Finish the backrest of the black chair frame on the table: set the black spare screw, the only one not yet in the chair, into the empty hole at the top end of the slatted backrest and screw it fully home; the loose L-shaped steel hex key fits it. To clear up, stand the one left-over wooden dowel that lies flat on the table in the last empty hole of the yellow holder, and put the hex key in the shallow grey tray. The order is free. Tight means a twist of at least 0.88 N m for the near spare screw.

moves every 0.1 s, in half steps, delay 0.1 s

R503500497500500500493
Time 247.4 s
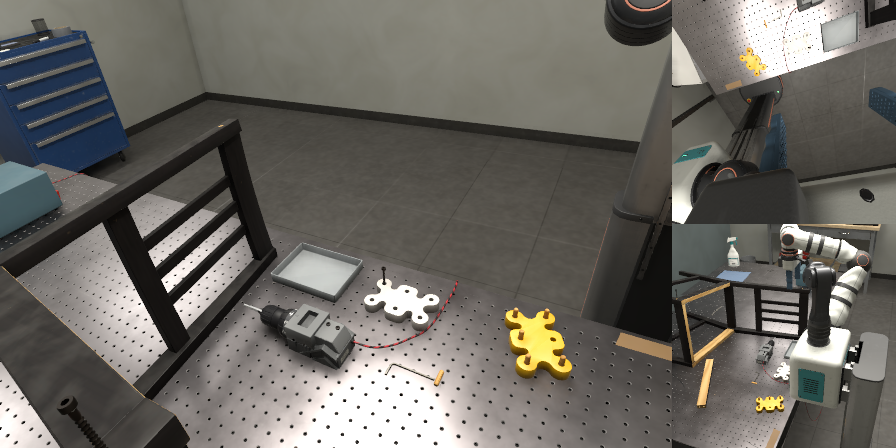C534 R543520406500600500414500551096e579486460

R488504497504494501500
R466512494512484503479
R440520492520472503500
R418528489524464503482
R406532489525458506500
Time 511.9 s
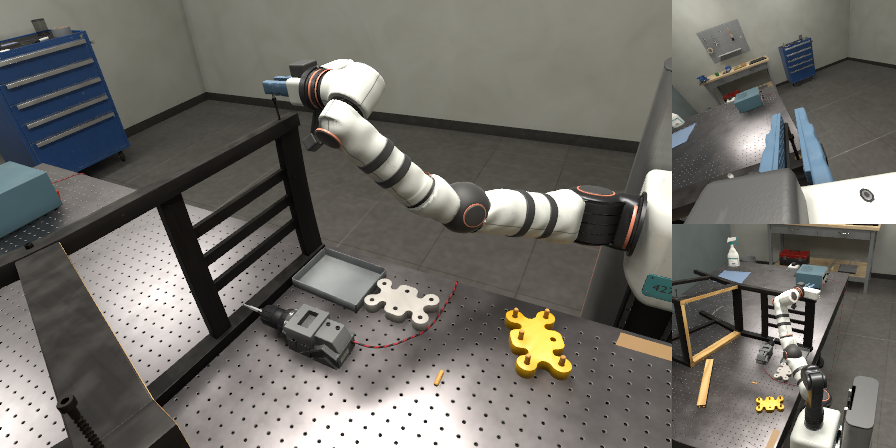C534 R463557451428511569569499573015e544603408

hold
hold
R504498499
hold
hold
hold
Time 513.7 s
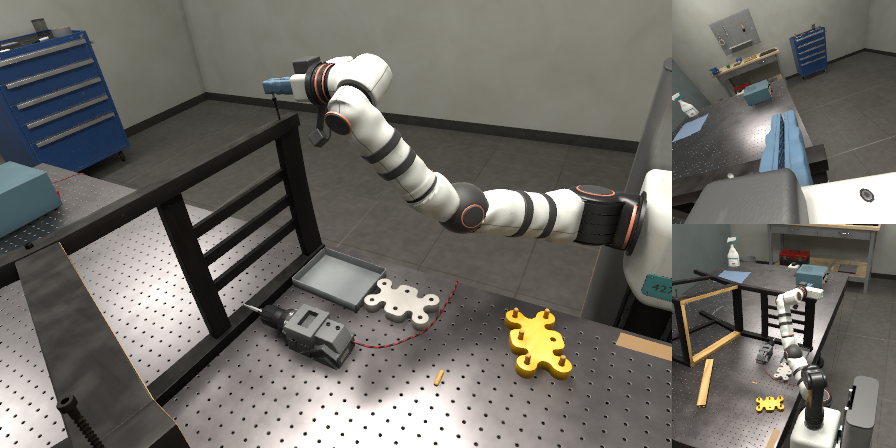C534 R463557451419516557558501581003e544602409

R503500497497478497500
R503500497498486500500
hold
hold
R503502497499504496500
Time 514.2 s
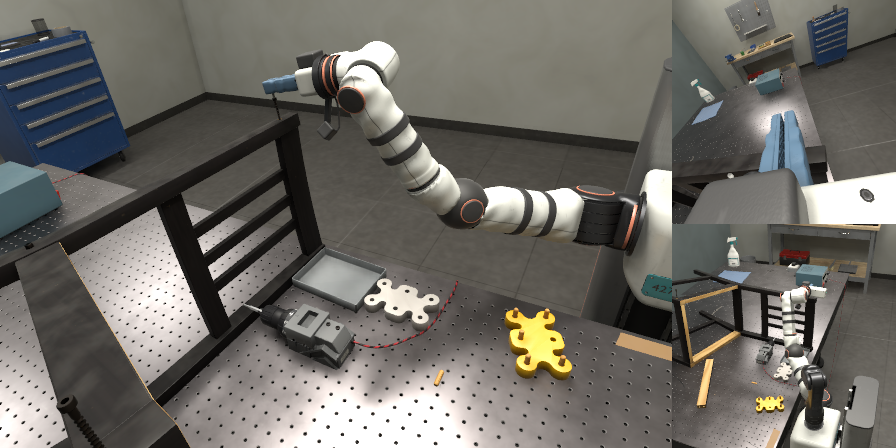C534 R463557451414519548549503587003e544602410

R504502499498510491500
R505502497497506493500
hold
R505500495499500498500
hold
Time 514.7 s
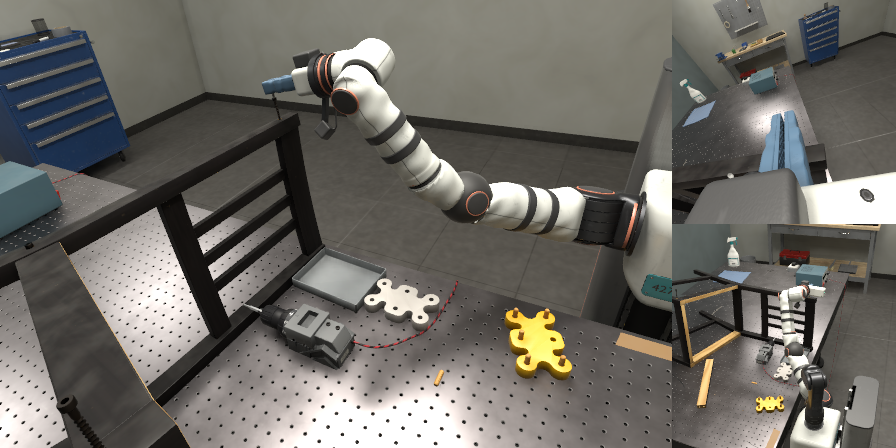C534 R463558451418522552554502584003e545598409

hold
R505500497500508498500
R507500497500516498500
R507500497500512498500
hold
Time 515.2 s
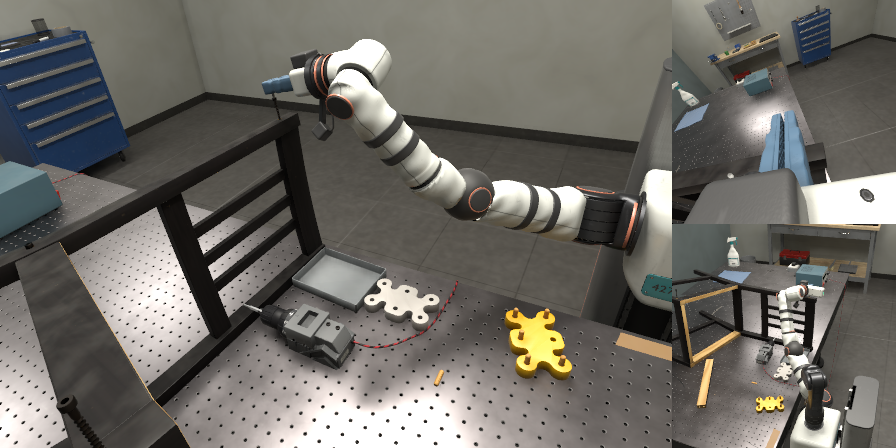C534 R463558451422523559560501580003e546596409

hold
R505500497500510500500
R507500497502518500500
R505500495502512499500
R505500495500504498500
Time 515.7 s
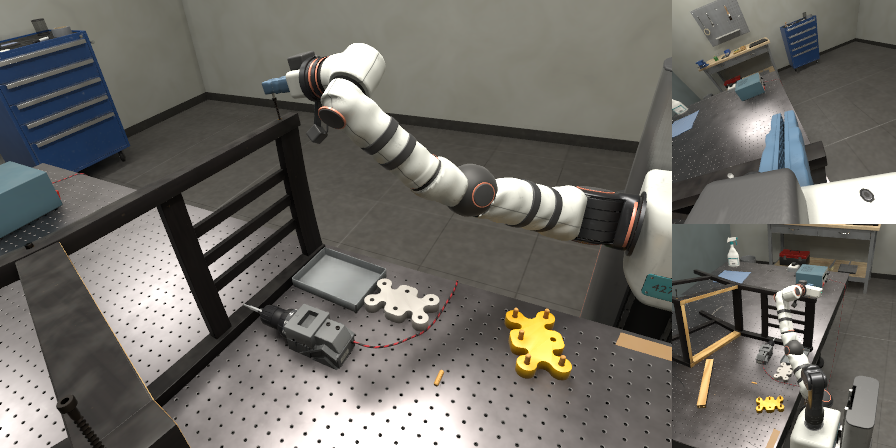C534 R463558451427522565566500575003e547595409

hold
hold
R505500497502506500500
R507500497504510501500
R505500497502508500500
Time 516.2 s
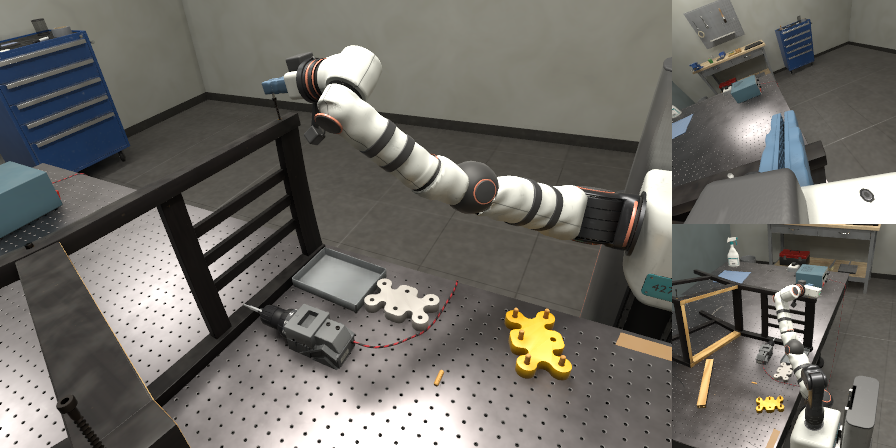C534 R463558451429521568569499572003e547594409

hold
R505500495
hold
R505500495500502500500
R507500497502506500500
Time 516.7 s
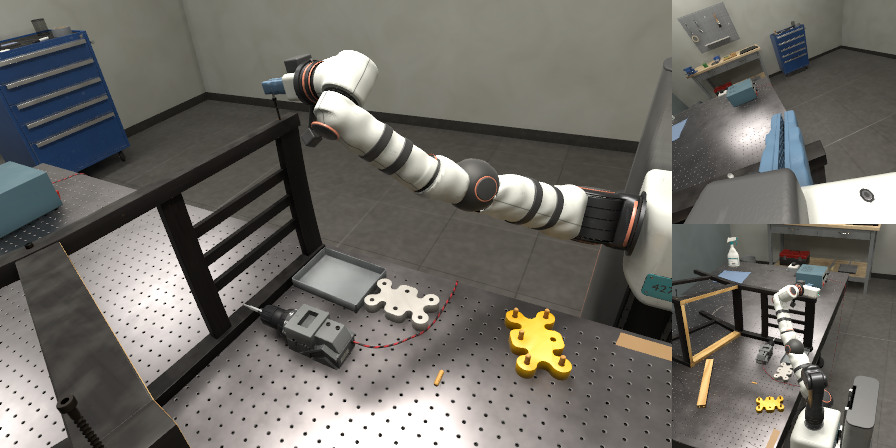C534 R463558451432520570572498570003e548593409

R507500496503510503500
hold
R505500495502502500500
hold
hold
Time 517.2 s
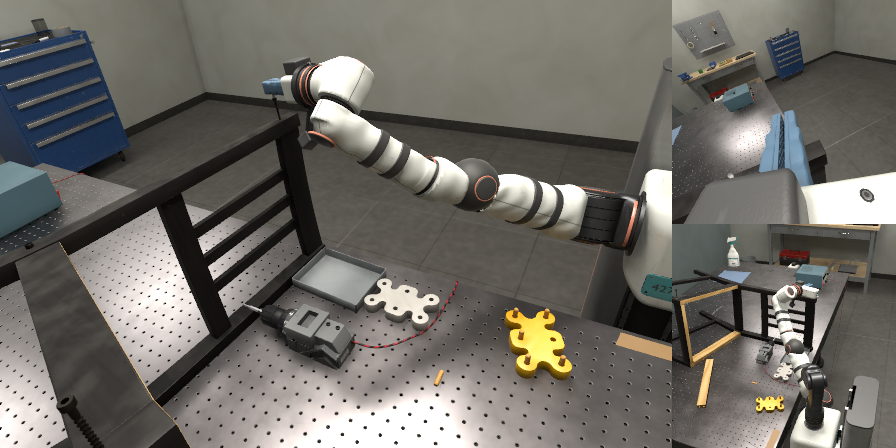C534 R463558451435517574575498567003e547593409

R505502497495488497500
R503500497489476495500
R503494497491480496500
R502490499495484497500
R502492499494468501500
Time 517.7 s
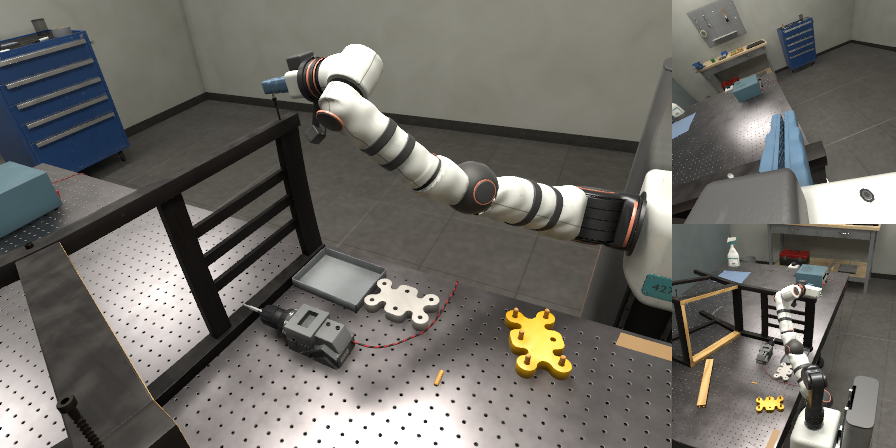C534 R463557451426523563565500576003e548593409

R501494496491446504500
R499498496492430508500
R501498496491414512500
R503494495490402518500
R510492494485400527500
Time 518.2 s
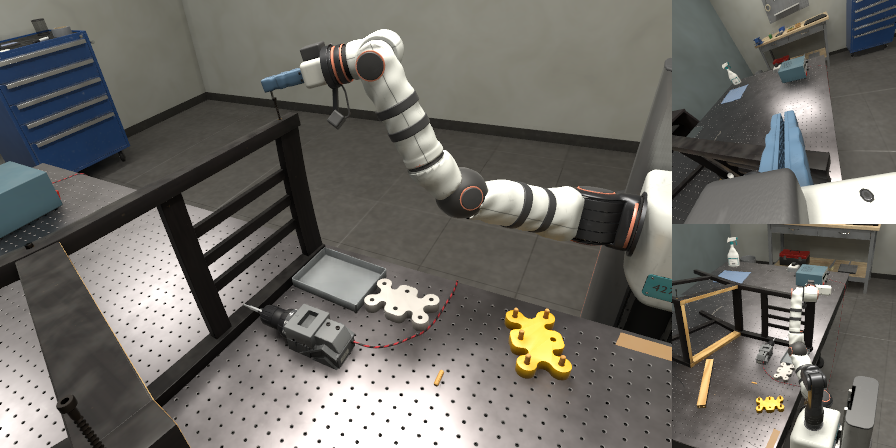C534 R462557450403521516518508598003e544599416

R513494497485414531500
R510500500489454522500
R509502498496490509500
hold
hold
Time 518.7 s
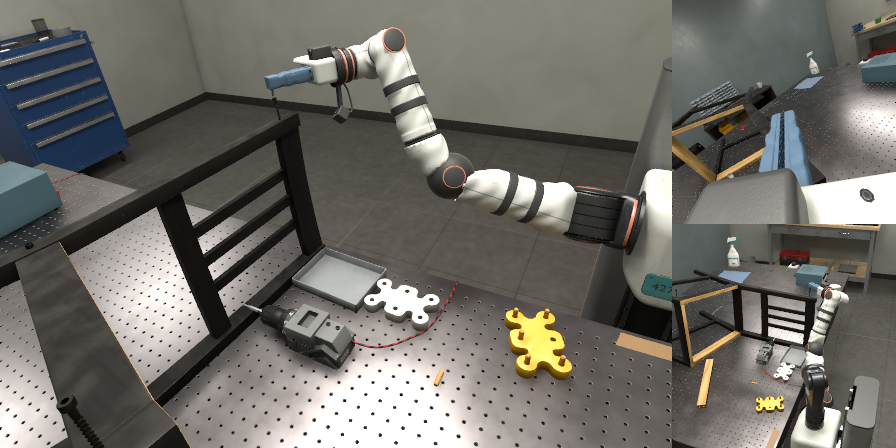C534 R463556450409501459460514590003e544602433

R502502500
hold
hold
hold
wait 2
R501502496
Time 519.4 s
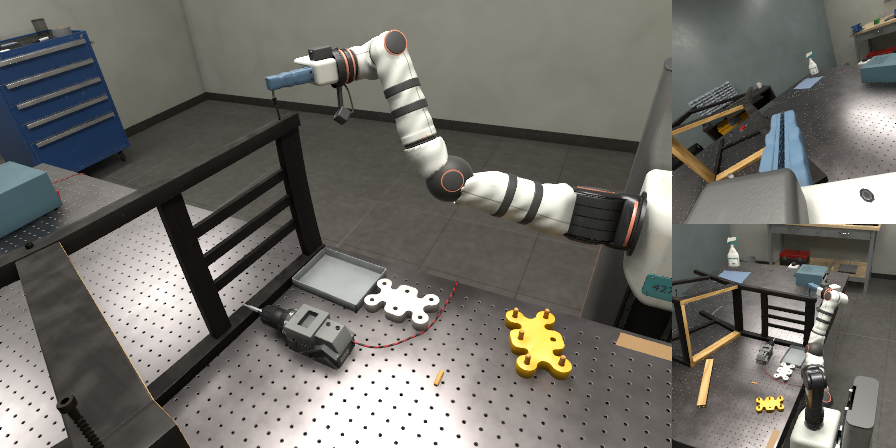C534 R463556450409501459460514591003e544603434

hold
hold
R502498499
hold
R502500499500502500500
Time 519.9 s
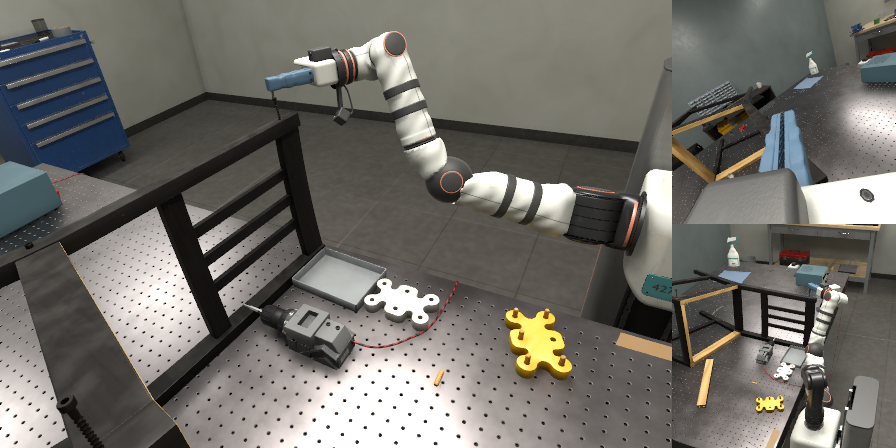C534 R463556450409501459460514590003e544603434

R502502499500504500500
R502502499500506500500
R504502499502506500500
R504500499502506499500
R504500499501506496500
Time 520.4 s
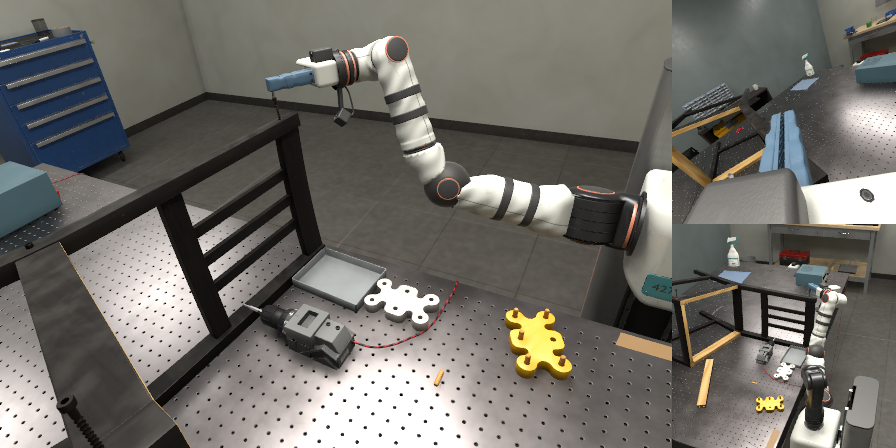C534 R463556450407501464464513592003e543607435

R504502499501506496500
R502502499503506495500
R504500499503504495500
hold
R504500499
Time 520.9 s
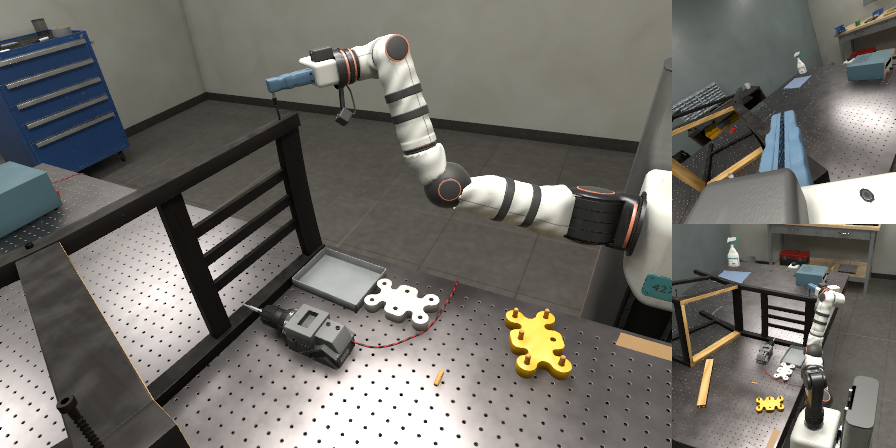C534 R463557450405505468469513594003e543606432

hold
hold
R502500499501502496500
R500504498505506489500
R501504496506508485500
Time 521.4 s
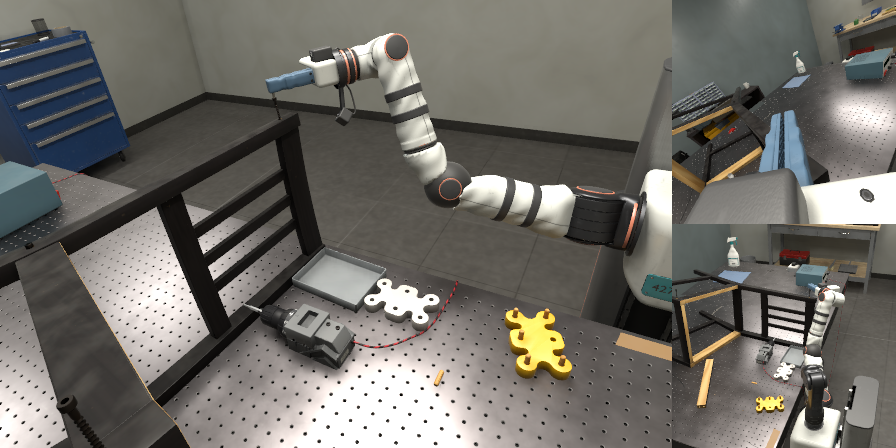C534 R463557450405508469471513595003e543602430

R499504496506512485500
R499506498506528485500
R500504500507550489500
R500506502508564492500
R500506502508566492500
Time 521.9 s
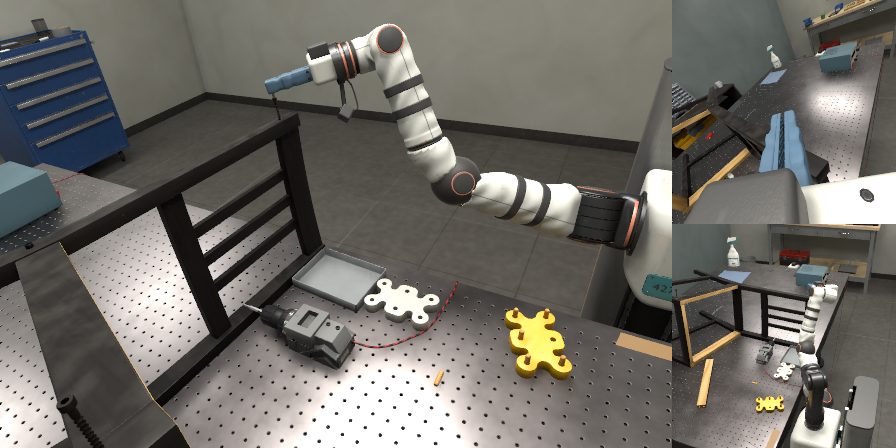C534 R463558450402520498500510599003e543601419

R501506502508570492500
R501506502510572492500
R501506502510566494500
R503506503509556496500
R504506501509550498500
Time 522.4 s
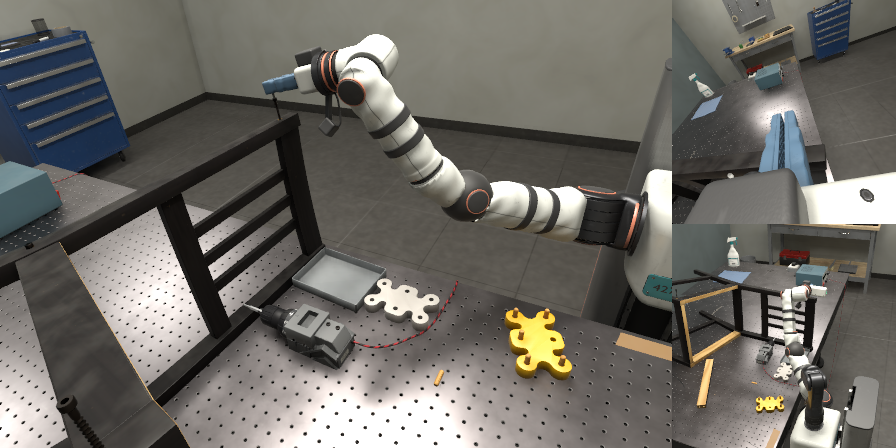C534 R463558451417524551553503585003e545598410

R502504499504526499500
R501504496500492500500
R501504494498476501500
R501502494500478502500
R503502495498484501500
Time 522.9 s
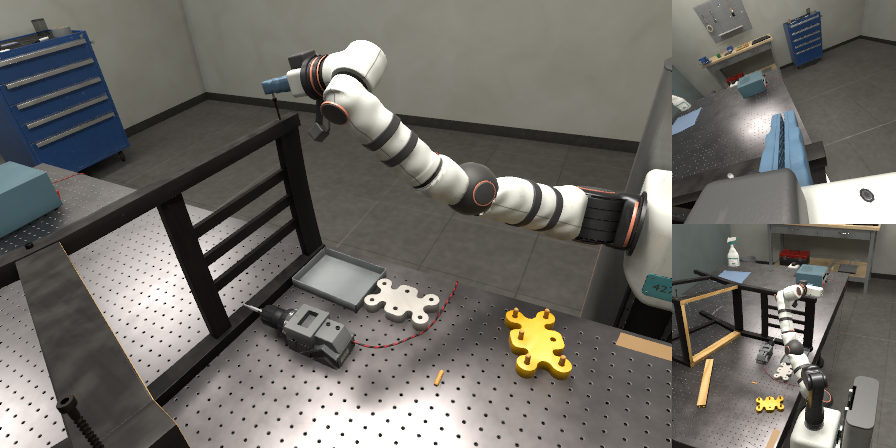C534 R463558451421523557559501581003e546597409

R503502497498488501500
R503502497498488500500
R503502495498490500500
R503502495498494500500
hold
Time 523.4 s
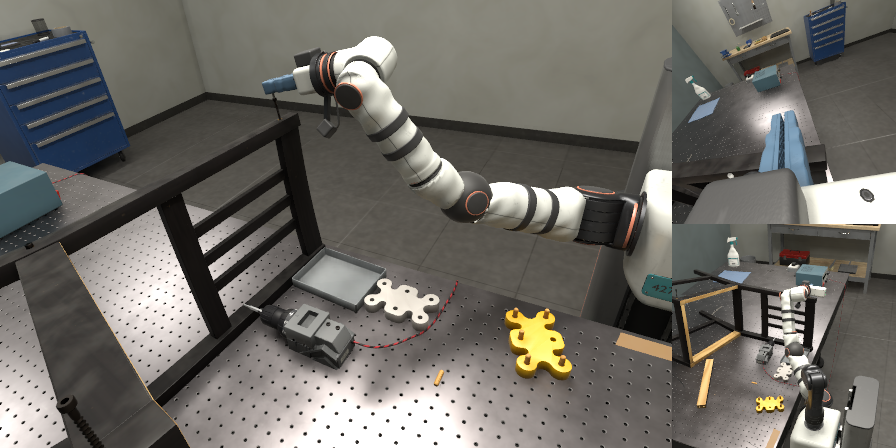C534 R463558451415523548550503587003e545599410

hold
R503496497500496500500
R503490497498490500500
R501490496495470503500
R501492494493454504500
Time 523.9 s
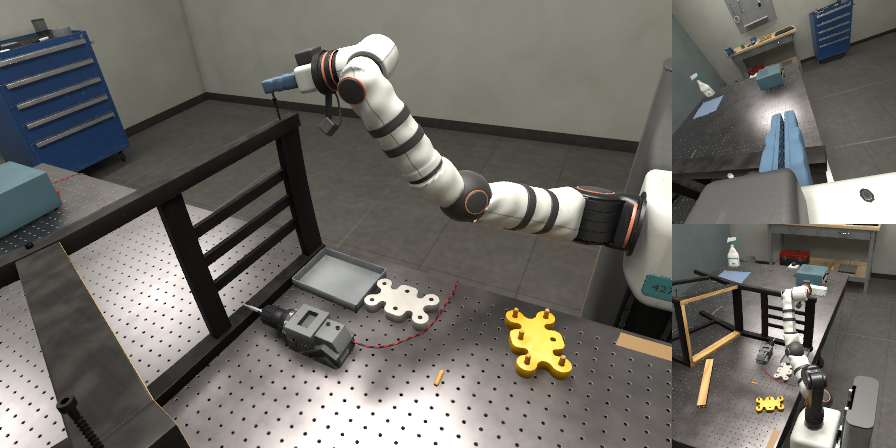C534 R462557451414523544546503589003e545598410

R502496499497466503500
R504498499
R503498497
hold
R502498499
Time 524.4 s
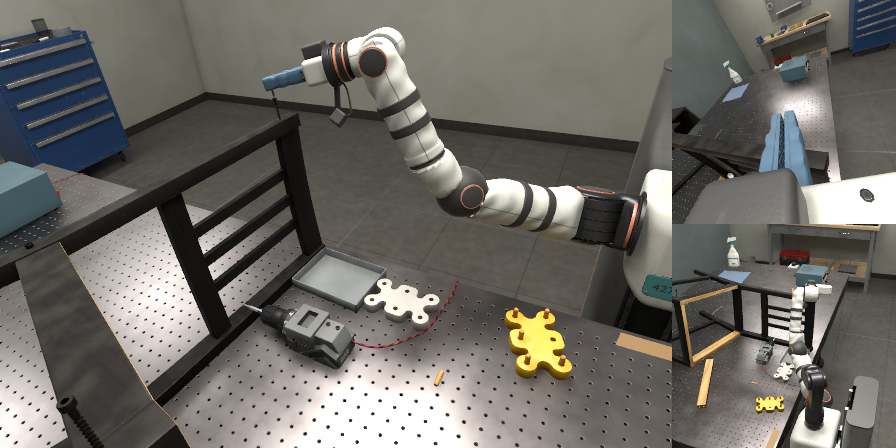C534 R462556450405522523525506597003e545598414

R502490500e499492504
R502480500e499480504
R502476499e499478504
R502484499
hold
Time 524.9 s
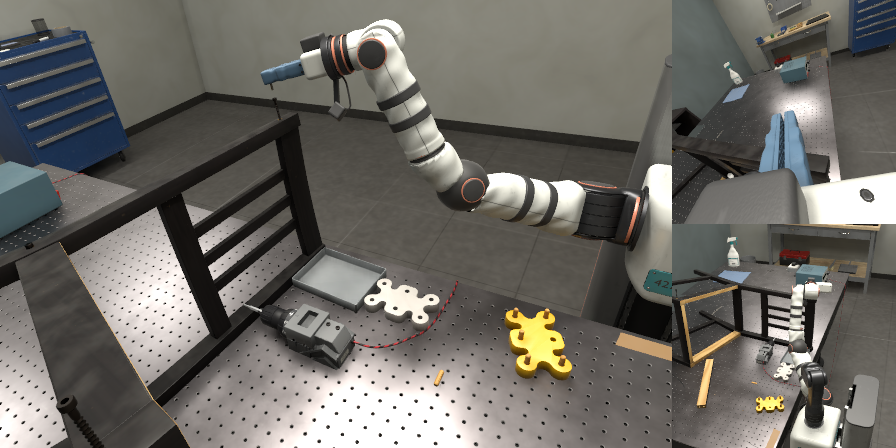C534 R462553450405522523525506597003e545595414

hold
hold
hold
R502516499498488501500
R502530499495470503500
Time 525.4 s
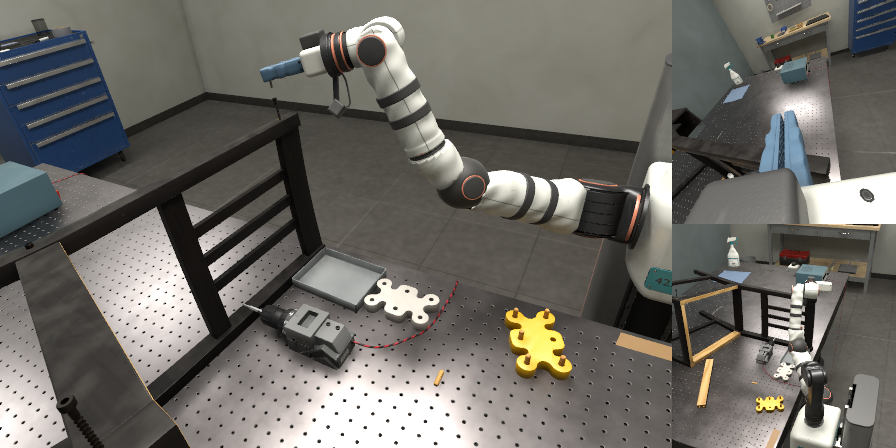C534 R462552450405522522524507597003e545594414

R500520498492440508500
R505504495489414512500
R511494496490424516500
R511494496490450518500
R507496496490464516500
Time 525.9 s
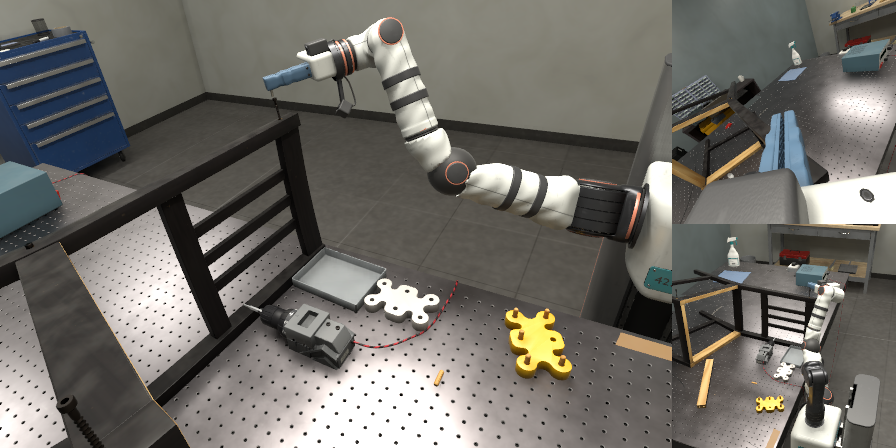C534 R463556449408510462464514592003e544597431

R504498499491466514500
R505498503491466514500
R506500499491472512500
R504504499494490507500
R505504497500504502500
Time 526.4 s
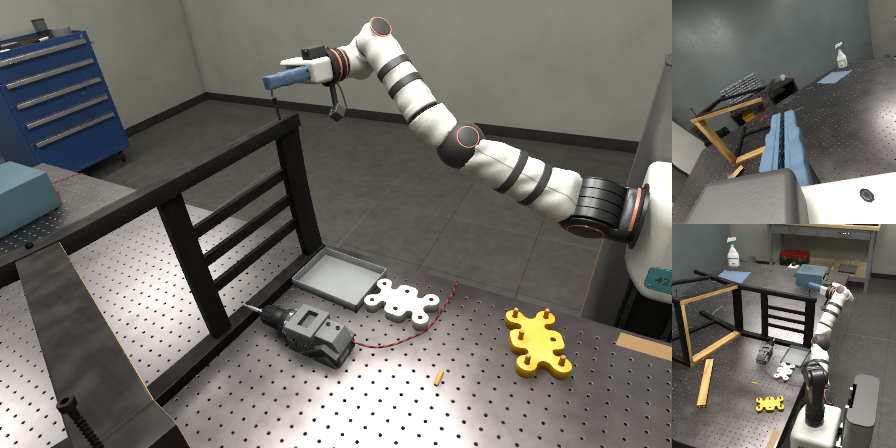C534 R463556450420496440441516579003e549590439

R506502493
R506500493
hold
hold
R502504499500504500500
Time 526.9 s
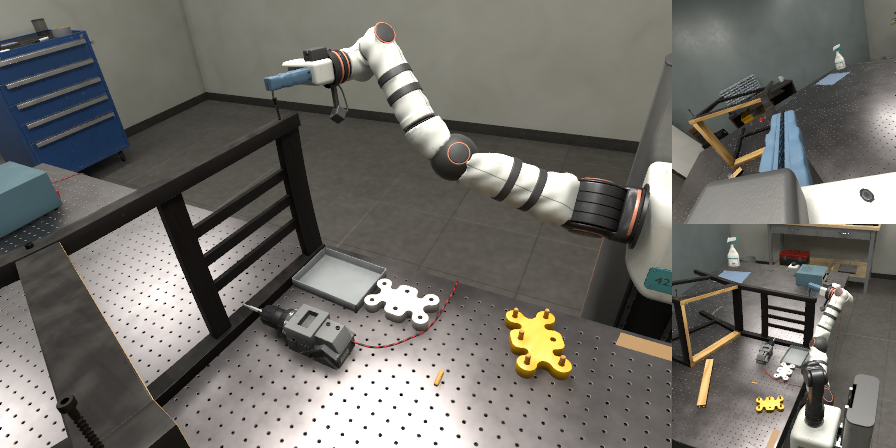C534 R464556449419496442442515580003e547594438

R502504499500506500500
R502504499502506500500
R504502499502506500500
R504502499502506499500
R504502499503506497500
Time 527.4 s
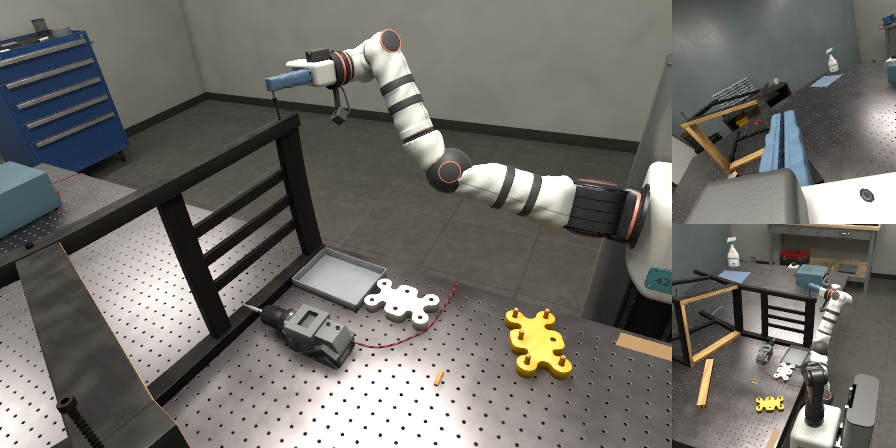C534 R464557450416497446447515583003e545602439

R505502497503506495500
R503502497503504495500
R504502499503502497500
hold
hold
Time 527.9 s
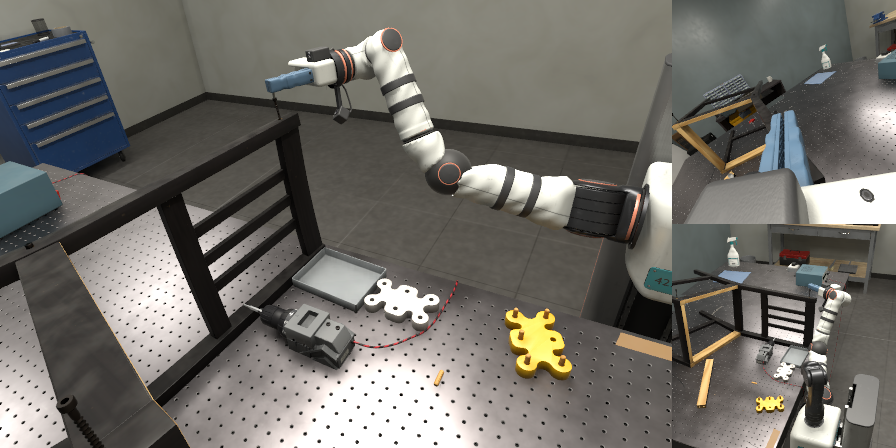C534 R464557449414501450450514586003e544602438

R500504498504504493500
R499506496508506483500
R499506496510510482500
R499506496510516484500
R498506500507532487500
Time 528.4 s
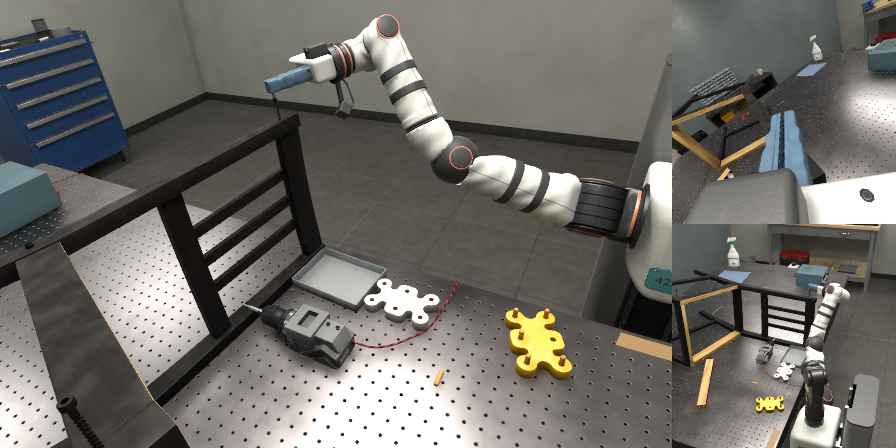C534 R463557449411512455457514589003e546593433

R500506500506546491500
R500506500508556492500
R498506501508568492500
R497506503508580492500
R499508506508584492500
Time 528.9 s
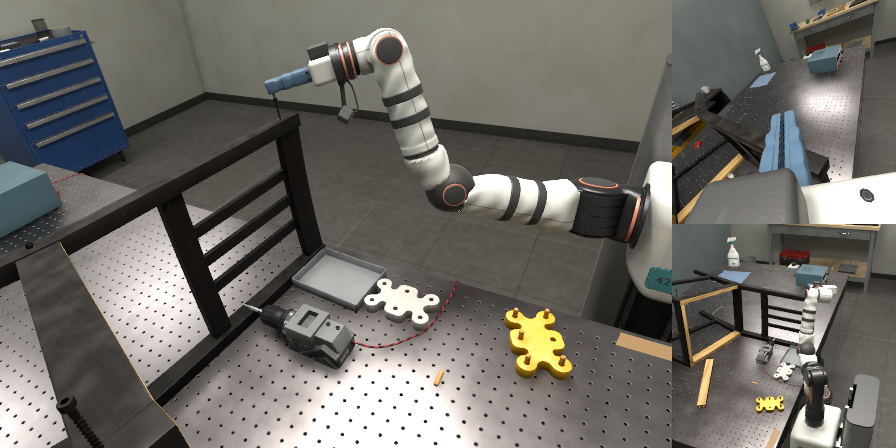C534 R463558450402521504506509599003e542603424

R501508504510582492500
R501506504508574492500
R501506504506564493500
R502506500507550496500
R502504499502514499500
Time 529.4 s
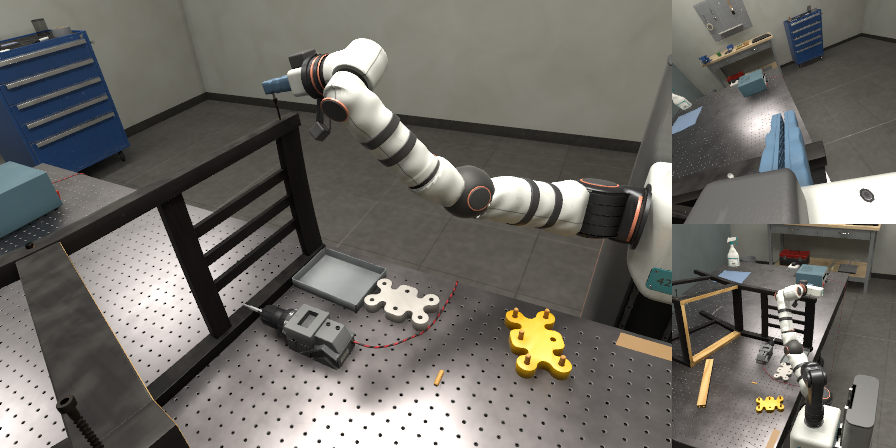C534 R463558451429524566568499573003e546594409

R501504496498484501500
R501504496499478504500
R501504496500480502500
R501504496498484500500
R503504497498488500500
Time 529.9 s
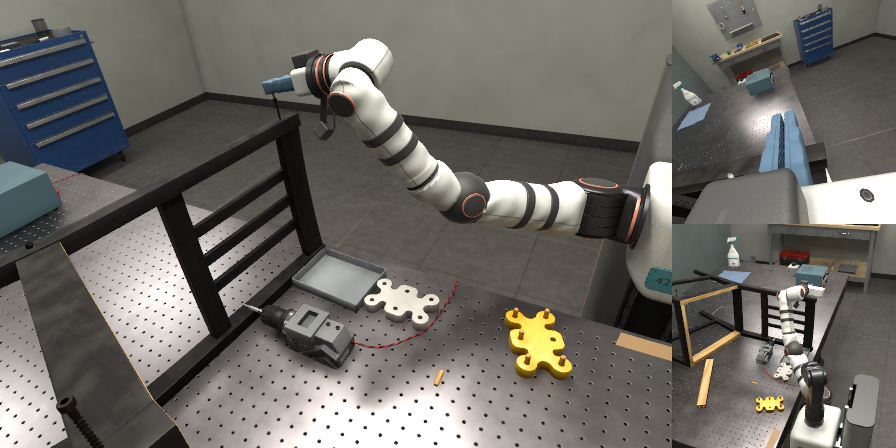C534 R463558451418523553555502584003e544600410

R501502496498490500500
R501502494498492500500
R503502495498494500500
hold
R503502497500500498500
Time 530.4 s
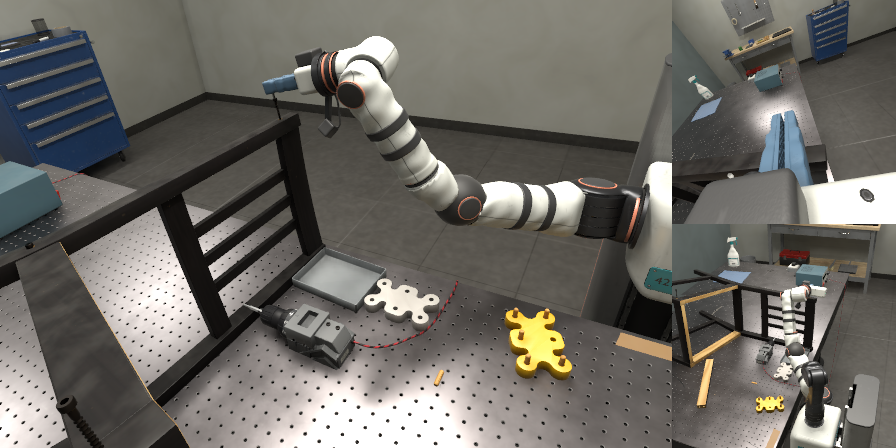C534 R463558451415523547549503587003e543601411

hold
hold
R503496497498496500500
R503490497498486500500
R501490496493456503500
R499494494490424508500
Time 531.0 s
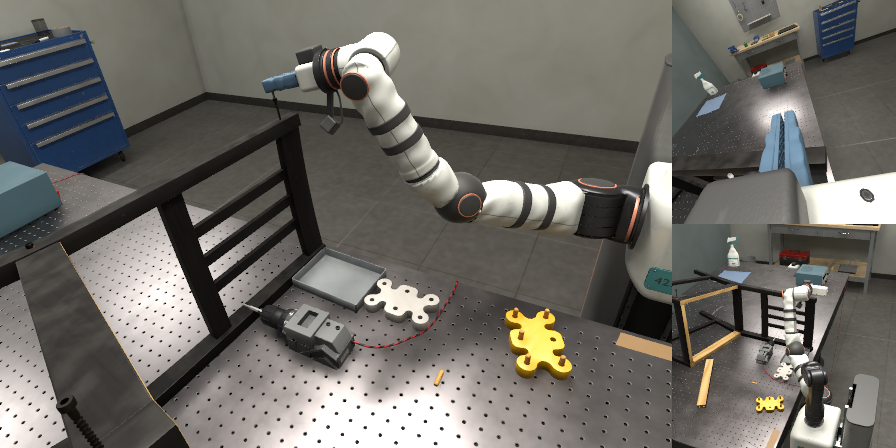C534 R462557450409524533535505593003e543600413

R501496494489404514500
R507494496488402516500
R511492496490426518500
R510494494490452518500
R505496495490464516500
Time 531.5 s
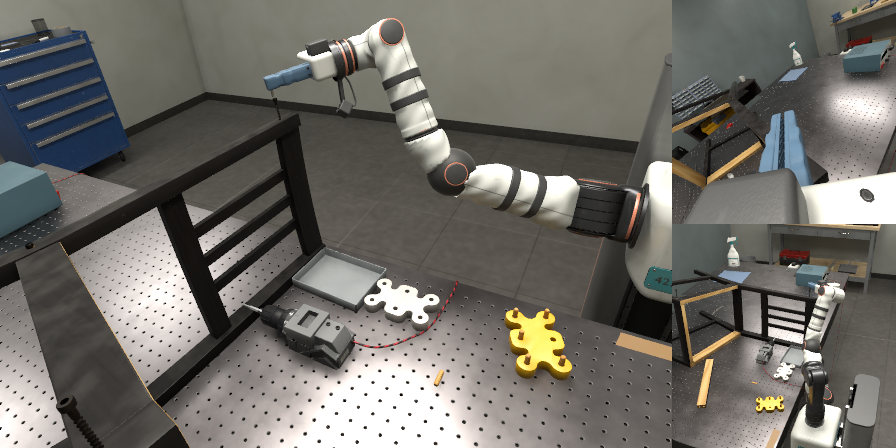C534 R463556449408510462463514592003e544598432

R504498499491466514500
R506500501489466514500
R506502501491474510500
R504504499497492505500
R505502495500504502500
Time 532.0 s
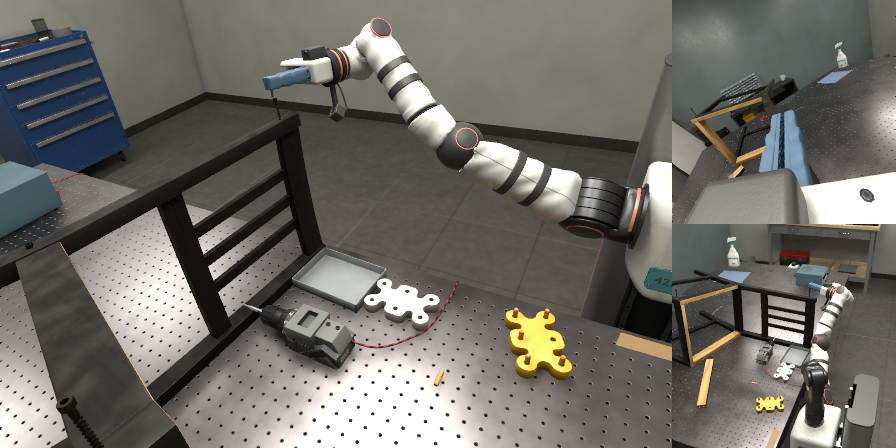C534 R463556450420496441441516579003e548591438

R504502491
R503502495500500502500
R504500499
hold
R503502497
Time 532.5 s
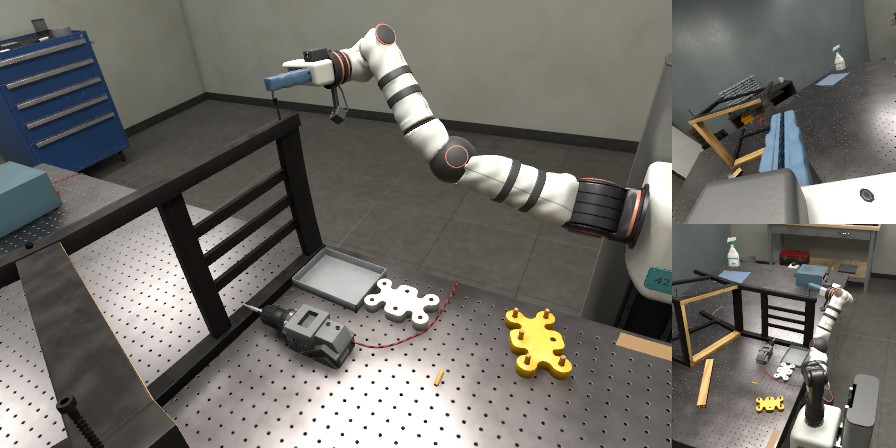C534 R464556450419496442442515580003e546596438

R503504497500504498500
R504504499502506499500
R504502499502506500500
R506502499502506499500
R506502499502506499500
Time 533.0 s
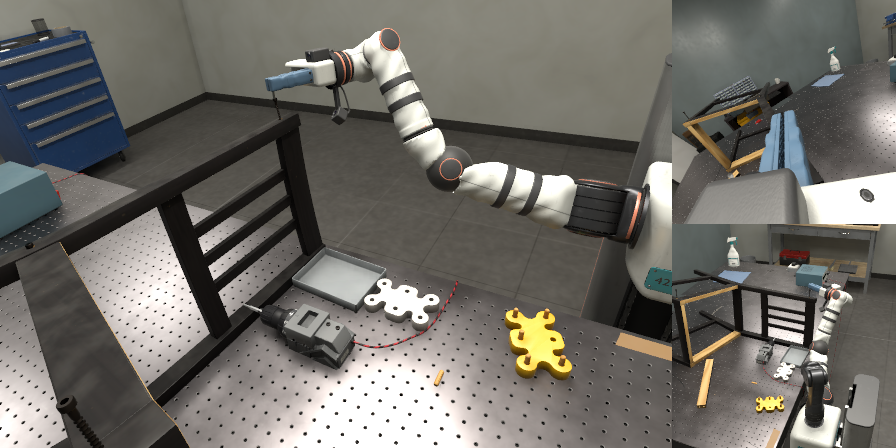C534 R464556450416497446446515583003e545601439

R504502499503506497500
R504502499503506495500
R505502497503504495500
hold
hold
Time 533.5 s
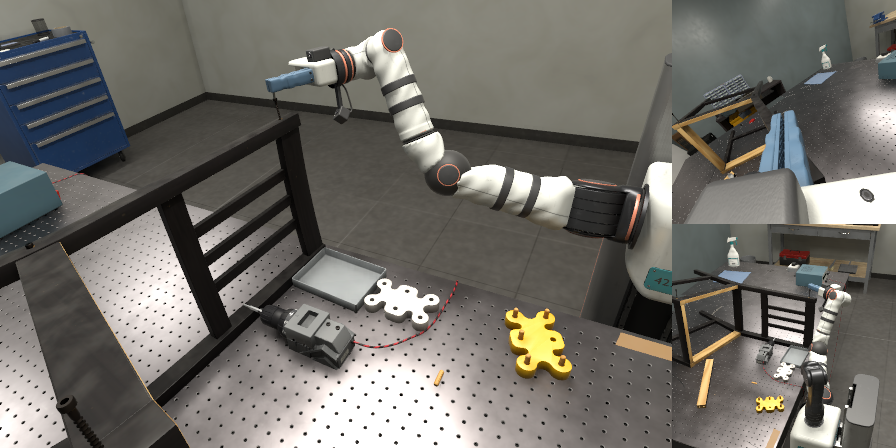C534 R464557449414501450450514586003e544602438

R500504498504504493500
R499506496508506485500
R499506496510510482500
R499506496510516484500
R498506500507532487500
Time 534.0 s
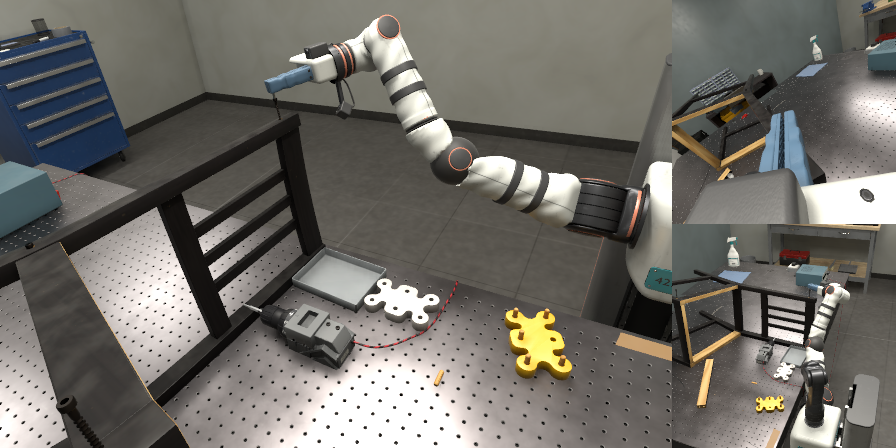C534 R463557449411513457459514590003e546593432

R498506500507546489500
R498506500508556492500
R498506501508570492500
R497506503508580492500
R499508506508584492500
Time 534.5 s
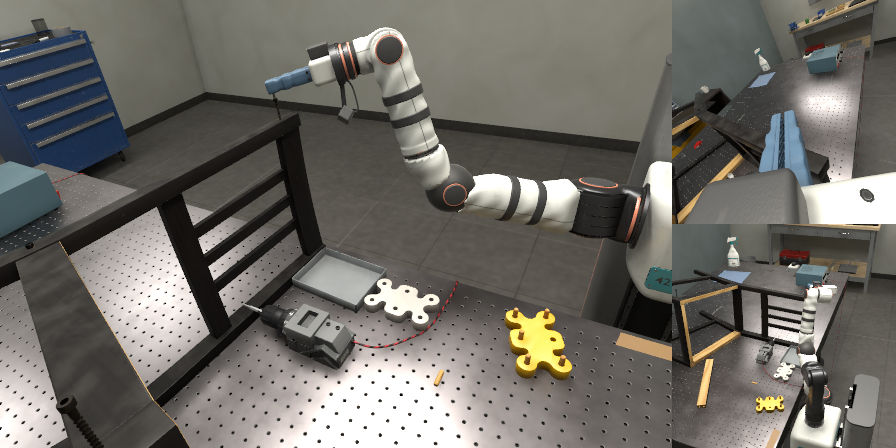C534 R463558450403522512514509599003e542603420

R501508506510582492500
R501508504510574492500
R501508504508564494500
R502506500505548495500
R502506499502512499500
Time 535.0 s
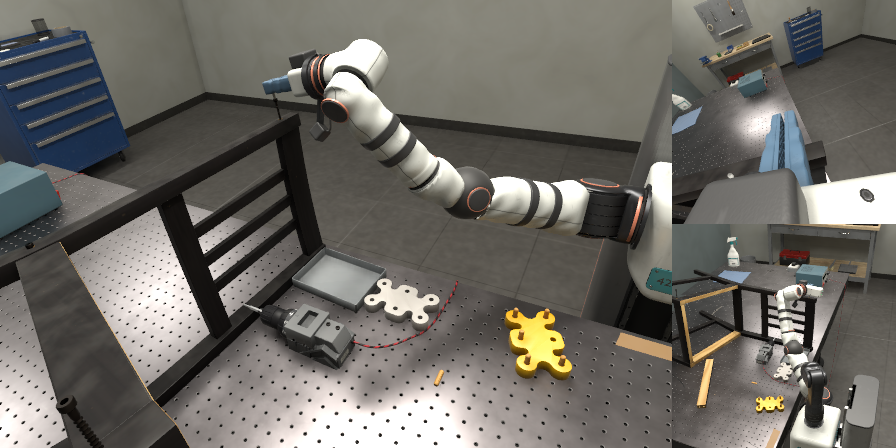C534 R463558451429524566568500573003e546594409

R501504496500484502500
R501504496500478502500
R501504496498482501500
R503504497498486501500
R503504497498486500500
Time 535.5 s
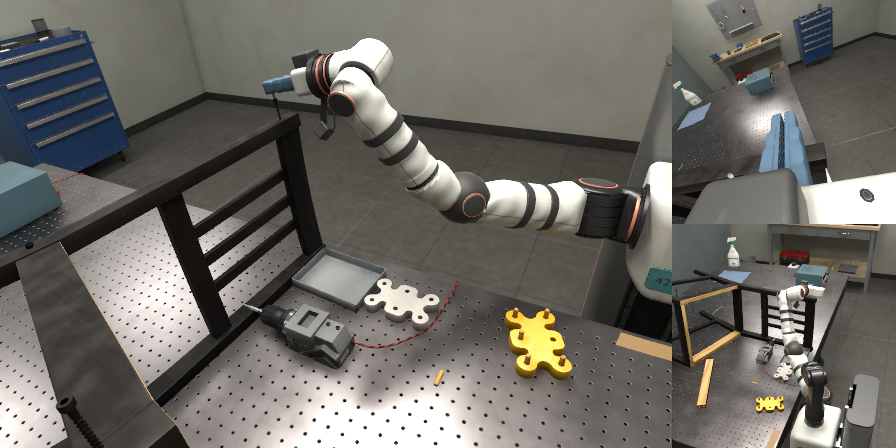C534 R463558451418523553555503584003e543600410

R501504496499488498500
R503502497499492498500
hold
R503502497
R503502497500500500500
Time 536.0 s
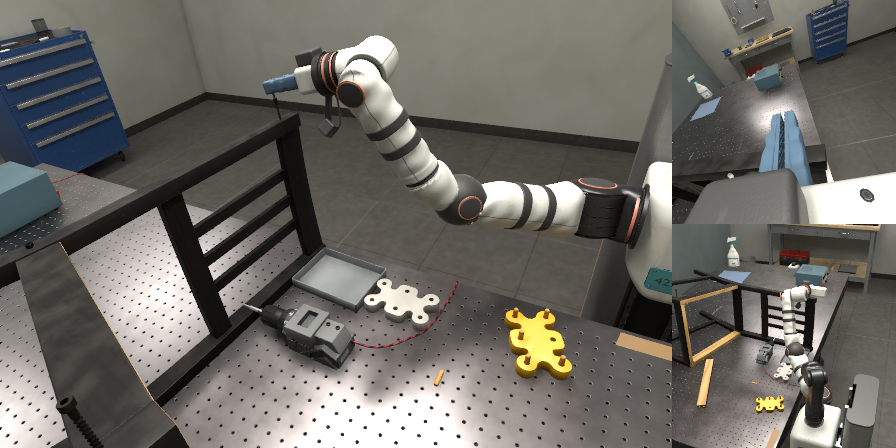C534 R463558451415523548549503587003e543601410

hold
hold
R503496497499496498500
R503490497498488500500
R501490496493460503500
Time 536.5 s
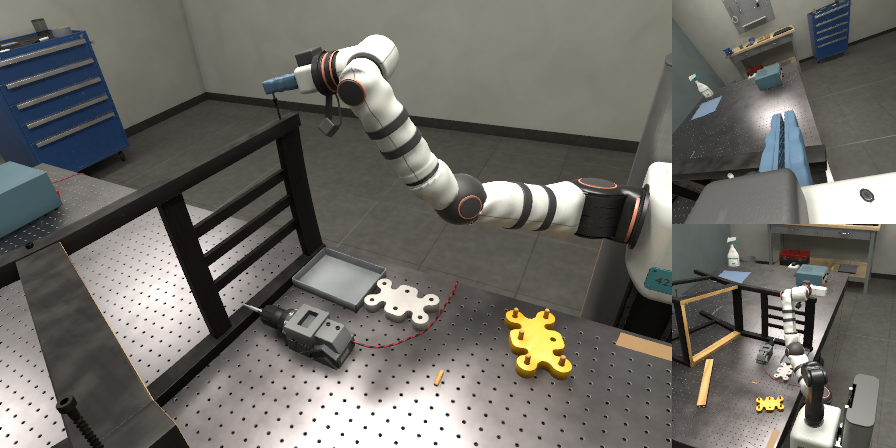C534 R463557451414524545547503588003e543600411

R499494494490428508500
R501496494489406512500
R505494495488400516500
R511492496490422518500
R511494496490450518500
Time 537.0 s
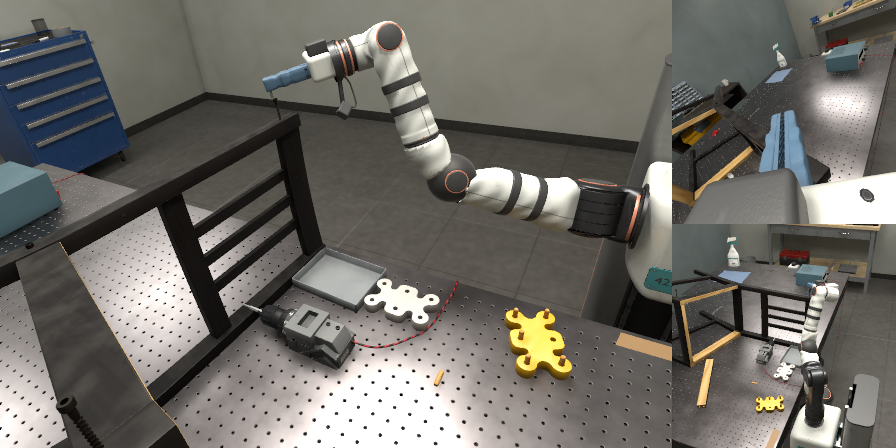C534 R463556450406514470471513595003e544597429

R508496494490462516500
R505498497491466514500
R503500503489466514500
R504502501491474512500
R504504499494492507500
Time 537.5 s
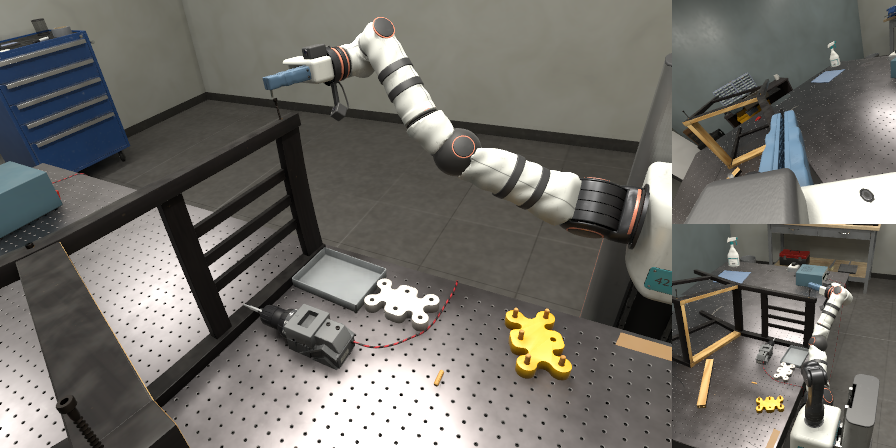C534 R463556450419498442442516580003e548591437

R505504495500502502500
R506502491
hold
hold
hold
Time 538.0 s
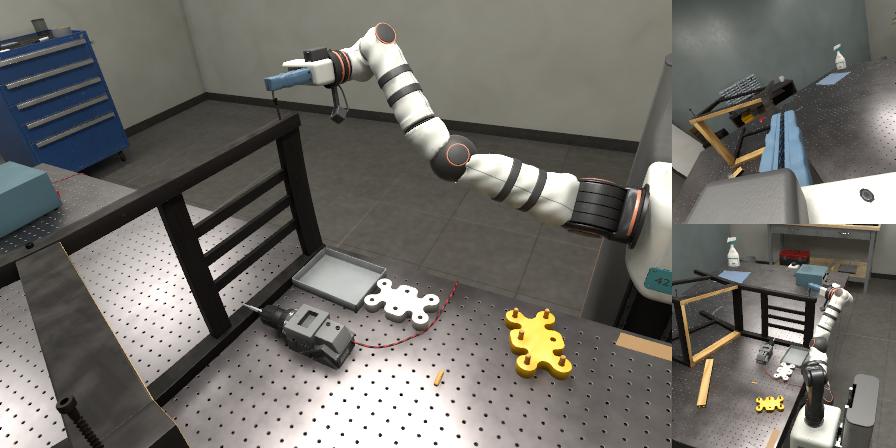C534 R464556449419496441442515580003e546595438

R502504499500504500500
R502504499502508500500
R502504499502506500500
R504502499500506498500
R504502499502506499500
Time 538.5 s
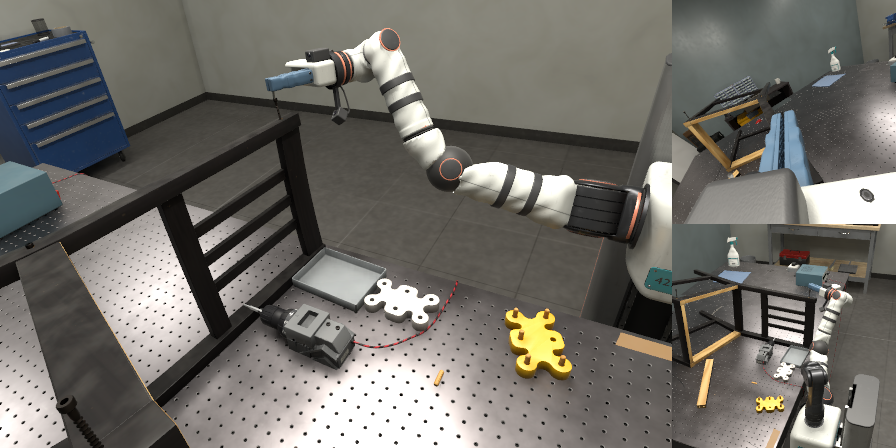C534 R464556450416497446446515583003e545602439

R504502499503506497500
R502502499503506497500
R502502499503506495500
hold
hold
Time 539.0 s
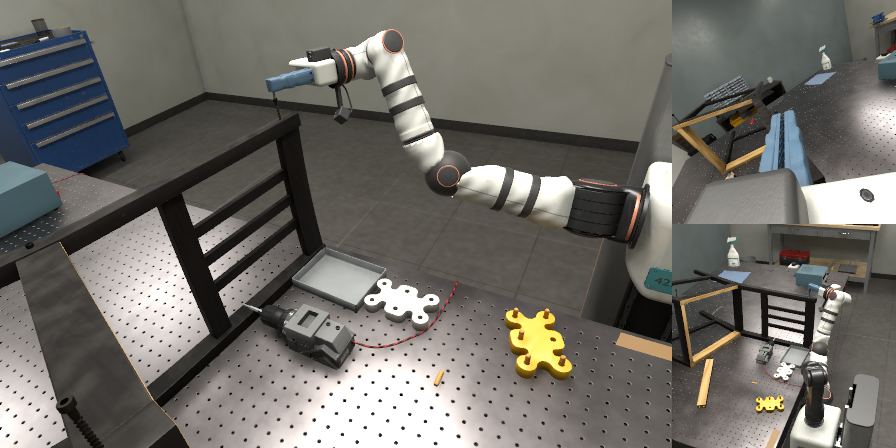C534 R464557449413501450451515586003e544603438

R504502499
hold
hold
R502502499503504497500
R502502499506508493500
